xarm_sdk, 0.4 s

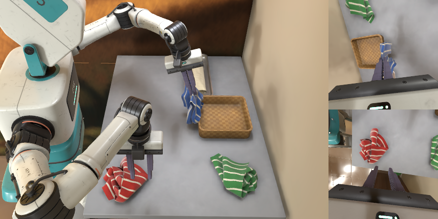R 348 -259 142, 0 0 -100, 99 -11 0, 39. L 562 87 158, 27 -2 -96, -96 10 -28, 3. Base. Camera 357 -829 938, 8 72 -68, 99 -10 0
right.set_servo_cartesian([348.2, -259.1, 142.0, -179.9, 0.2, 83.9])
right.set_gripper_position(262)
left.set_servo_cartesian([561.9, 86.5, 158.3, -164.0, 0.3, -96.0])
left.set_gripper_position(21)
base.move(0.0, 0.0, 0.0)

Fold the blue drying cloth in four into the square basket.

right.set_servo_cartesian([348.2, -258.9, 142.3, -179.9, 0.2, 83.9])
left.set_servo_cartesian([581.9, 84.6, 118.6, -162.3, 0.3, -96.5])
left.set_gripper_position(19)
base.move(-0.1, 0.0, 0.0)
